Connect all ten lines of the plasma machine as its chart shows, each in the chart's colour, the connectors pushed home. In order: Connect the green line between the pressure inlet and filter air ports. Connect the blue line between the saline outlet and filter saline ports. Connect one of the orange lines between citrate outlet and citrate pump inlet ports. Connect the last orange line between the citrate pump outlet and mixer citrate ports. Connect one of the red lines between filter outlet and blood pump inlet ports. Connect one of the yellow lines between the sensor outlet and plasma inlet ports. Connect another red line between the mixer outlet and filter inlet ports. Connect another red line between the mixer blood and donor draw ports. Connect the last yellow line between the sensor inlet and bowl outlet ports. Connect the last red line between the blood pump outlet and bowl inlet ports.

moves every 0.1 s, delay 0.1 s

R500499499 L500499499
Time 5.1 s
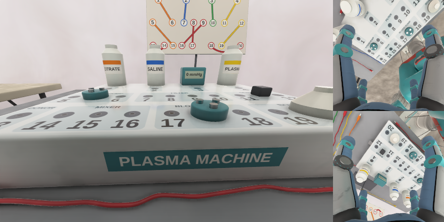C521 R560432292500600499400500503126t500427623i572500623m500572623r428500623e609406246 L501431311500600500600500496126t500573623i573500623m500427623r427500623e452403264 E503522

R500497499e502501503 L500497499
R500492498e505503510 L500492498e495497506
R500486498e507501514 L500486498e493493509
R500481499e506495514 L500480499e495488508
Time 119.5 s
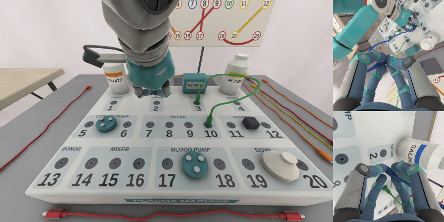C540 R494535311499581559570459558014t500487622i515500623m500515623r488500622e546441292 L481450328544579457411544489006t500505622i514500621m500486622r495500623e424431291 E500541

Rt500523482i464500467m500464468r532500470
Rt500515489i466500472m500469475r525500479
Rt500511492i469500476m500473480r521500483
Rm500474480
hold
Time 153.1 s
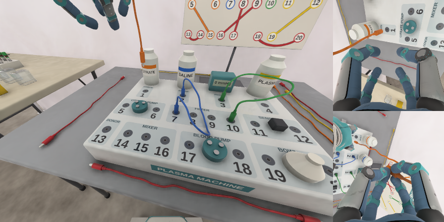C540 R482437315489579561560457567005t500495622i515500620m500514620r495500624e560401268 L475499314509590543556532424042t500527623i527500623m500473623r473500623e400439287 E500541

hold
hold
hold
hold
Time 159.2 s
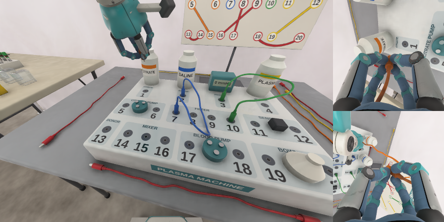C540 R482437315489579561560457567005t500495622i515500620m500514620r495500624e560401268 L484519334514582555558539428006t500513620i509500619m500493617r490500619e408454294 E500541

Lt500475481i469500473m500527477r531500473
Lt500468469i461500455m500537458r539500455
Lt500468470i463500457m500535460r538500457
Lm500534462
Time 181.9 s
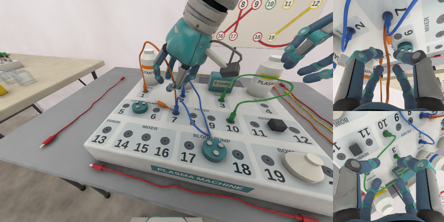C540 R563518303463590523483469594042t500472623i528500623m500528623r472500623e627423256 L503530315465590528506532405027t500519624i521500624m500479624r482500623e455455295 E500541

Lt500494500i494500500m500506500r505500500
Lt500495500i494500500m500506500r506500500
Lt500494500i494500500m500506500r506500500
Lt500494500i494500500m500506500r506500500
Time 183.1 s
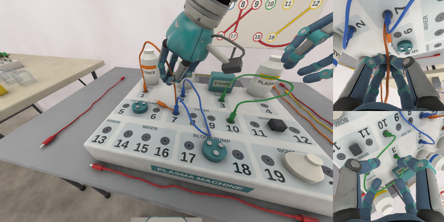C540 R563518303463590523483469594042t500472623i528500623m500528623r472500623e627423256 L503528315466590528506532405000t500507624i507500624m500493624r493500624e455454295 E500541

L500475499t500474480i465500468m500535469r537500467
L500473499t500465464i457500443m500543443r545500441
L500473499t500464461i457500439m500543439r544500436
L501473499t500465462i457500440m500542441r543500437
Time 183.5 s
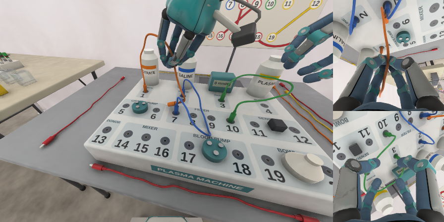C540 R563518303463590523483469594042t500472623i528500623m500528623r472500623e627423256 L503517315466590528506531405000t500504623i505500623m500495622r495500623e453448294 E500541

L500474499m500542442r543500438
L500476499499500499500t500466463
L497481497498500496500
L495486495496501492500
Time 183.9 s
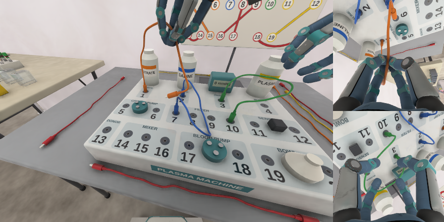C540 R563518303463590523483469594042t500472623i528500623m500528623r472500623e627423256 L503507314467590527506530405000t500504622i505500623m500495622r495500623e451442293 E500541

L493492493495501488500
L492497492493501485500
L492499491492501483500
L492498492492500483500
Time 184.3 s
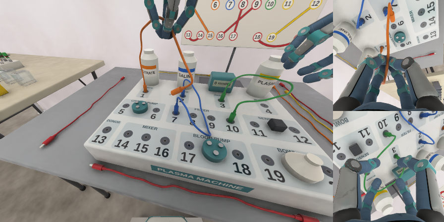C540 R563518303463590523483469594042t500472623i528500623m500528623r472500623e627423256 L501505311486597519509521403000t500504622i505500623m500495622r495500623e439441295 E500541

L491498492492500484500
L491499491492501484500
L492499491493501484500
L492499492493501483500
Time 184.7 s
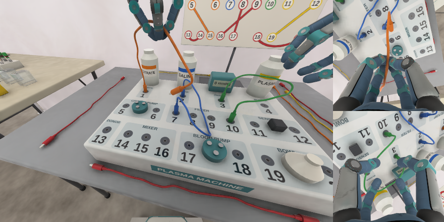C540 R563518303463590523483469594042t500472623i528500623m500528623r472500623e627423256 L497504308511599508512506401000t500504622i505500623m500495622r495500623e422446296 E500541

L491499492492501483500e463517494
L491499491492501484500e465515492
L492499491493501484500e468517491
L493499492493501485500e471521491
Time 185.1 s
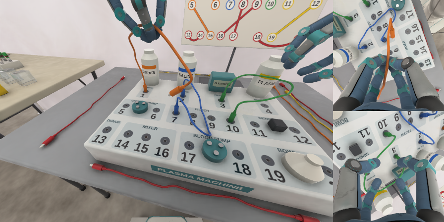C540 R563518303463590523483469594042t500472623i528500623m500528623r472500623e627423256 L494504304536593497510493401000t500504622i505500623m500495622r495500623e406453293 E500541

L494499494495501489500
L496499496497501493500
L499499498
L500499499499500499500
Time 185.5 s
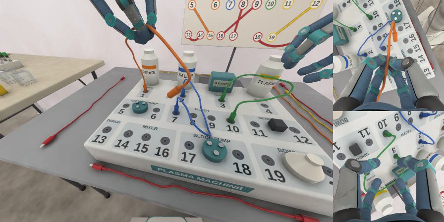C540 R563518303463590523483469594042t500472623i528500623m500528623r472500623e627423256 L492504302549587490507485401000t500504622i505500623m500495622r495500623e396460290 E500541

hold
hold
hold
hold
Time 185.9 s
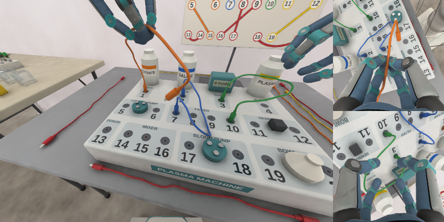C540 R563518303463590523483469594042t500472623i528500623m500528623r472500623e627423256 L492504302549586490507484402000t500504622i505500623m500495622r495500623e396460290 E500541

hold
hold
hold
R495498500502498501500
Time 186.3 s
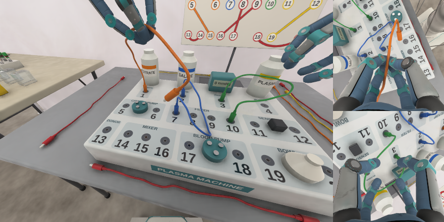C540 R563518303463590523483469594042t500472623i528500623m500528623r472500623e627423256 L492504302549586490507484402000t500504622i505500623m500495622r495500623e396460290 E500541

R490498501504496503500e502506503
R483499502506493506500e505512505
R478499503508491508500e505515508
R475499503510490509500e506518509
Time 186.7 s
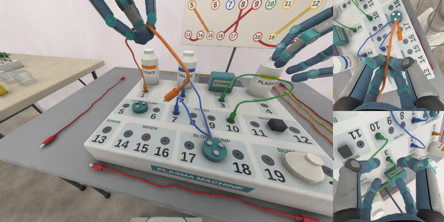C540 R557518304455586526478462590042t500472623i528500623m500528623r472500623e628425258 L493504302549586490507484402000t500504622i505500623m500495622r495500623e396460290 E500541

R474499502511490510500e508523508
R475499500510490510500e509527507
R475500498510489510500
R475500497511489510500
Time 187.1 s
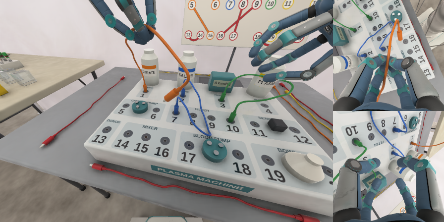C540 R546518305439573529472445579042t500472623i528500623m500528623r472500623e631435262 L493504302549586490507484402000t500504622i505500623m500495622r495500623e396460290 E500541

R474500495511489510500
R475499493510489510500
R475500490510489510500
R474501487511490509500
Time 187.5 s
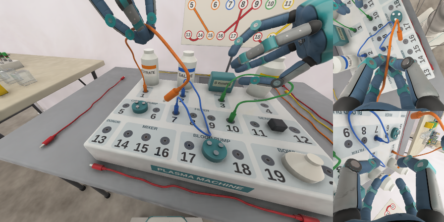C540 R534518302424558528470429564042t500472623i528500623m500528623r472500623e634450265 L492504302549586490507484402000t500504622i505500623m500495622r495500623e396460290 E500541

R475501483510490509500e504547501 Le499500500
R477502476507492507500e503548497
R480503471504495504500e504547493
R487501476502498502500
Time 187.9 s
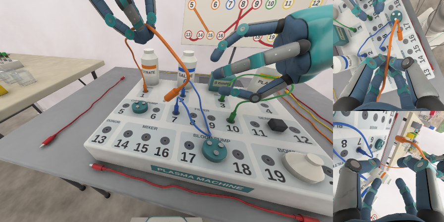C540 R523519294414545524471419551042t500472623i528500623m500528623r472500623e636469265 L492504302549586490507484402000t500504622i505500623m500495622r495500623e396460290 E500541

R494500486501500501500
R494500492e500528492
R494500493e498553480
R499500492e497560470
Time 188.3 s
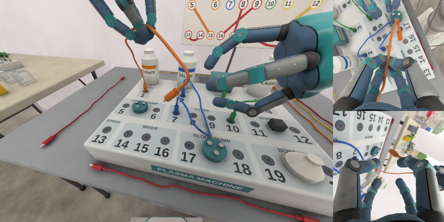C540 R519519288413544524472418549042t500472623i528500623m500528623r472500623e637483262 L492504302549586489507484402000t500504622i505500623m500495622r495500623e396460290 E500541

R502500494e498537478
Re499512492
R500498500
hold
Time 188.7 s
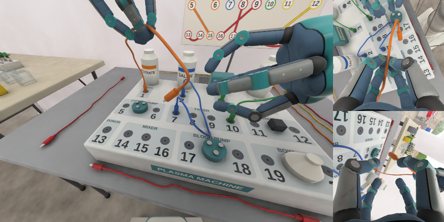C540 R520519286413544524472418549042t500472623i528500623m500528623r472500623e636499254 L493504302549586490507484402000t500504622i505500623m500495622r495500623e396460290 E500541

hold
R494500500500499500500
R487502502500498499500
R482503503499498499500
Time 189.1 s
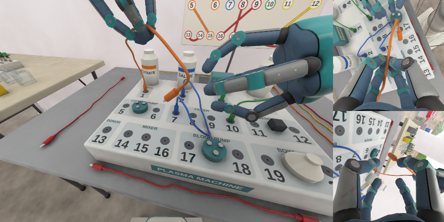C540 R518520287413544523472418549042t500472623i528500623m500528623r472500623e635499255 L492504302549586490507484402000t500504622i505500623m500495622r495500623e396460290 E500541

R479503503t500504500i496500500m500496500r504500500
R481504503500499500500t500505498i492500497m500491497r509500497
R485504502t500519492i473500487m500473487r527500487
R487504501t500504499i494500498m500493498r507500498
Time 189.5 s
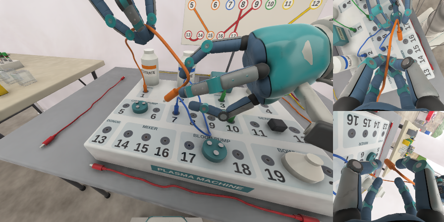C540 R510522288413544521470418549031t500477622i523500622m500522622r478500622e627506261 L492504302549586490507484402000t500504622i505500623m500495622r495500623e396460290 E500541

R488503501t500514493i480500490m500480489r520500489
R490502501t500491504i513500506m500514506r487500506
R493502500i513500506
Ri515500506m500516506
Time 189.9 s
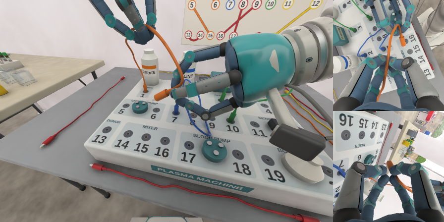C540 R505524289413544521470418549016t500484620i515500620m500514619r489500618e622510263 L493504302549586490507484402000t500504622i505500623m500495622r495500623e396460290 E500541

R499499499t500496502i506500503m500507503
Ri501500500m500501501
Rm500499500
hold
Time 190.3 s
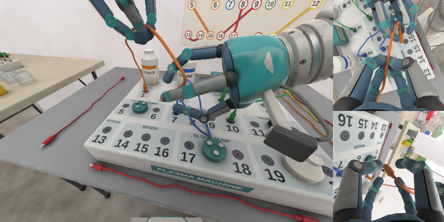C540 R504524289413544521470418549034t500477623i524500624m500524624r477500623e621511264 L492504302549586490507484402000t500504622i505500623m500495622r495500623e396460290 E500541

R500499499
hold
hold
hold
